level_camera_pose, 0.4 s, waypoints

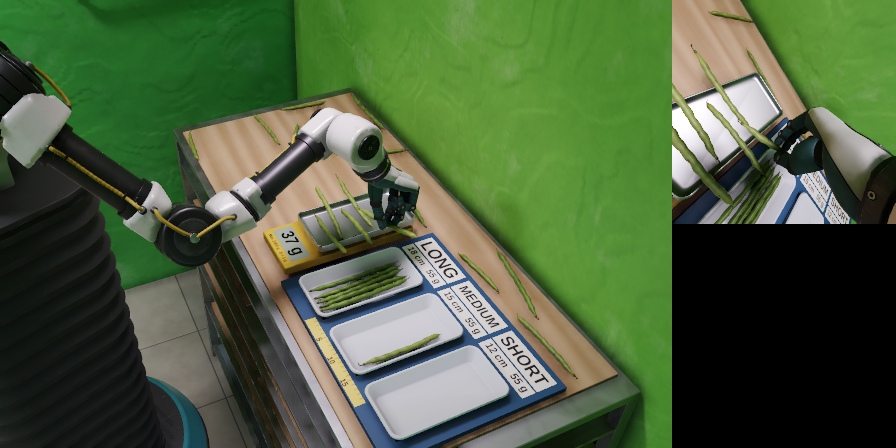R 96 862 1026, -1 98 -20, 72 14 67, 7, tips 15 36 125, 24 58 126, 6 58 126, -10 41 64, -21 39 57. Base. Camera 966, 0 65 76, 100 0 0
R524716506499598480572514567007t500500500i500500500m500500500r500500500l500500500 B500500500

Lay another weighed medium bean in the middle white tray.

R525717485500596474530525592000t500504499i500498499m500498499
